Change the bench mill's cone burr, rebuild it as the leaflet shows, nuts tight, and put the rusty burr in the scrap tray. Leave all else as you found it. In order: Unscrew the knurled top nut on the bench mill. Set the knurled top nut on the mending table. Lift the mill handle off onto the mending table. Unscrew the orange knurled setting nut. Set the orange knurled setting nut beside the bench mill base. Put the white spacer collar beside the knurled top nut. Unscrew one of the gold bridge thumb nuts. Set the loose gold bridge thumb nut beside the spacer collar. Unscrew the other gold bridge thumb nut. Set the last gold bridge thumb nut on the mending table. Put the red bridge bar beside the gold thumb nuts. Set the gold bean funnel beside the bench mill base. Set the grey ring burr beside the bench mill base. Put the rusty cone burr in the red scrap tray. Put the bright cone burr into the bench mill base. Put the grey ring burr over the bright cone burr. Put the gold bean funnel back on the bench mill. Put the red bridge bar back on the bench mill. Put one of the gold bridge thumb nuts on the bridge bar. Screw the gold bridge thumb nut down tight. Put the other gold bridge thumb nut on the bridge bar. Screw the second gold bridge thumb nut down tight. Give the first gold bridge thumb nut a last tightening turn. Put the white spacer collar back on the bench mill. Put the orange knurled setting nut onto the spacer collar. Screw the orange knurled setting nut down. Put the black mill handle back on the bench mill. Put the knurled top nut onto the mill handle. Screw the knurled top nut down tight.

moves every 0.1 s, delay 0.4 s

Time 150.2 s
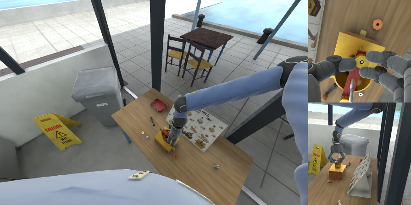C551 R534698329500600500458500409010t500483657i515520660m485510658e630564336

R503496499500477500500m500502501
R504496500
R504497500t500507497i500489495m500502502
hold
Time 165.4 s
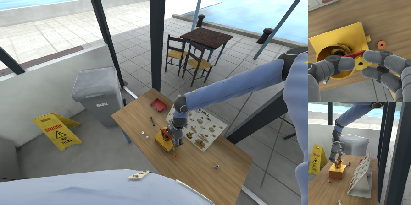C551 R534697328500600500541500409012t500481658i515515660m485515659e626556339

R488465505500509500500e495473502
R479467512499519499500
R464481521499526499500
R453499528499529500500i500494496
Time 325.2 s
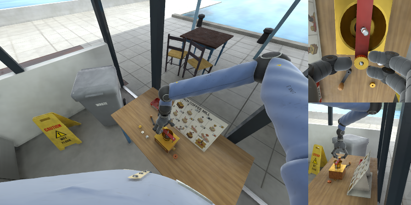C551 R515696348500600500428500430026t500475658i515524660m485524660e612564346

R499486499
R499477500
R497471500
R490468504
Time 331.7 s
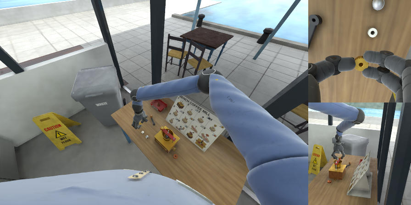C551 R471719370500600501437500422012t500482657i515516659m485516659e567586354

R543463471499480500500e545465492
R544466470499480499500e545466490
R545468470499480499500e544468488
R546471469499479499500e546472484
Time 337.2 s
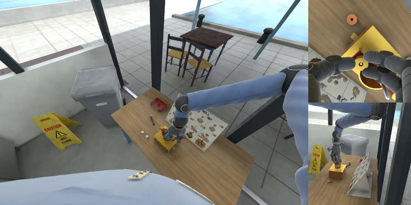C551 R534696328500600500401500513011t500482659i515515660m485515660e633570333

hold
hold
hold
R498498500500499500500t500504498i500497499m500497499
R498498500500498499500t500501500i500499500m500499500
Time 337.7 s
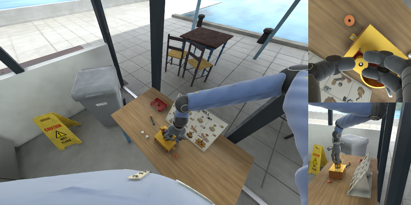C551 R534696328500600500402500518011t500482659i515515660m485515659e634570333

Rt500499500i500501500m500501500
R498498500500496500500t500498500i500503500m500503500
R499498501500482500500t500497499i500504499m500504499
R499498501501467500500t500495500i500506500m500506500
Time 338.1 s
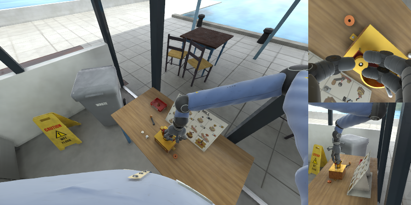C551 R534696328500600500401500517012t500481659i515515660m485515660e634570333

R498498500501459500500t500495500i500506500m500505500e501492501
R498498499500458500500t500498500i500504500
R498498500500458500500m500502500
R498499501500461500500e498491502
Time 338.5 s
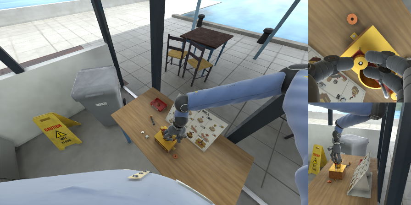C551 R534695328500600500400500499019t500478659i515519660m485519659e633569333

R492499506500475500500
R485499509500490500500
R477499499
R475499488
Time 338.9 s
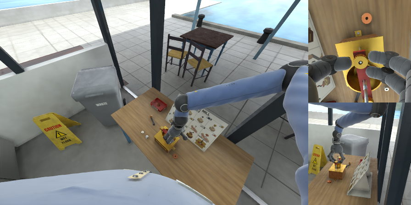C551 R534695328500600500419500442026t500475659i515524660m485523660e632566334

R492499489
R514499497
R524499495
R522499484
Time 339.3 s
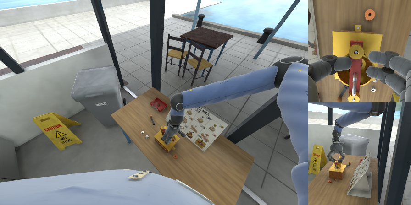C551 R528695329500600499429499430026t500475659i515524660m485523660e626565338

R509499474e510502493
R499499474e500503499
R502499493t500504498e507498496
R509499515
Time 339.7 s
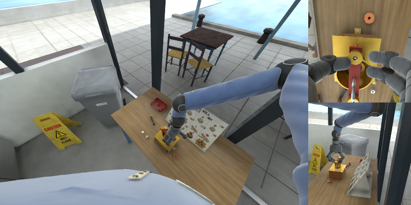C551 R533695327500600500429500430029t500473659i515524660m485523660e629566336

R498499530t500503499
R480500529t500501500
R469500510t500499500
R471499491
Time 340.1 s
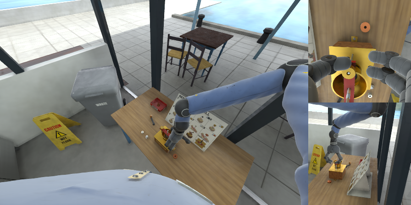C551 R535695322500600500429500430027t500475658i515524660m485523660e631566335

R492498489
R514498497
R524499494e527494485
R522500484t500500501e522499486
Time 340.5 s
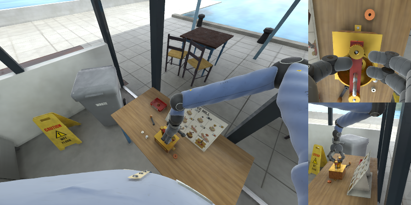C551 R527695329500600499429499430026t500476658i515524660m485523660e626565338

R510500473e513503492
R500500473t500503500
R502500492t500504499
R508499515t500504498
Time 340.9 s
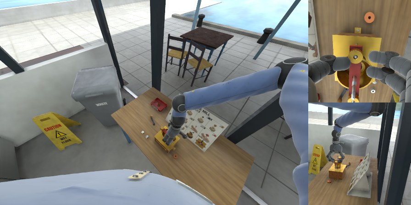C551 R533695327500600500429500430029t500473659i515524660m485523660e629565337

R498499530t500503499
R481500529t500500499
R469500510t500499500
R471498491e474505514
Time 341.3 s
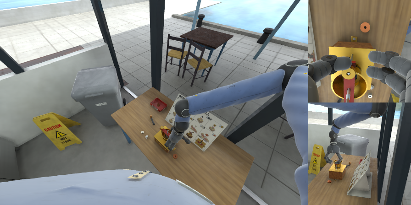C551 R535695322500600500428500430027t500475659i515524660m485523660e631566335

R492498489e494499503
R514498497501500500500
R524499494
R522500483
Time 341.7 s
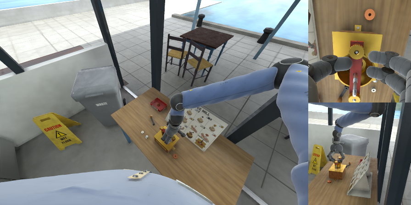C551 R527696329500600499429499430026t500475658i515524660m485523660e626566338

R510500473
R499500474
R502499493t500504499
R510499514
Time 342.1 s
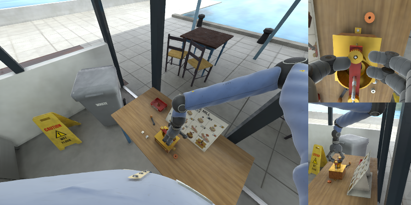C551 R533695327500600500429500430029t500473659i515524660m485523660e629565337

R505499523t500503499
R494500518t500501500e495496503
R490499510t500499500
hold
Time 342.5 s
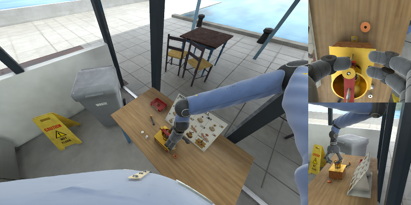C551 R535695322500600500428500430027t500475659i515524660m485523660e631567335

R498499499
hold
hold
hold
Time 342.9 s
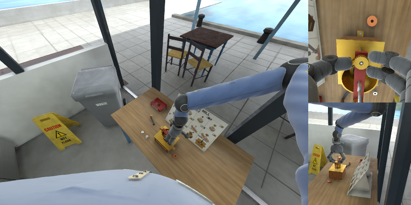C551 R534695328500600499428500430026t500476658i515524660m485523660e631564335

R499499499
R499499499
hold
hold
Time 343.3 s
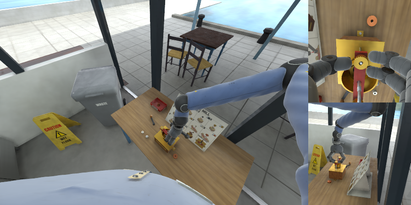C551 R534695328500600500428500430026t500475658i515524660m485523660e631565335

R492499506
R485499510
R476499500
R475499488
R492499489
R515499497
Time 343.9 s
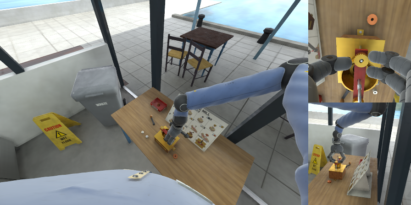C551 R533695330500600500428500430026t500475658i515524660m485523660e630565336

R524499494e526494485
R522500484e522498486
R509499475t500502500e510504492
R500499474e504505497
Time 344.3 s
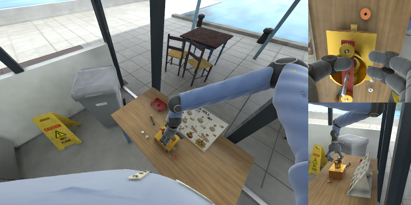C551 R528695328500600500428500430026t500475658i515524660m485523660e624567339

R503499493t500504499
R509499516
R498499530t500503499
R481500528t500500499
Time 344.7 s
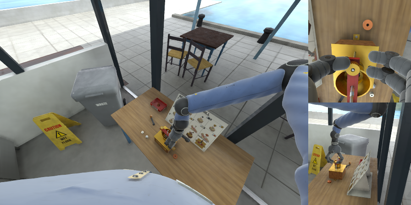C551 R534695322500600500428500430030t500472660i515524660m485523660e630566335

R469500510t500499500
R471499491
R492498489e494499503
R515498497e517495490
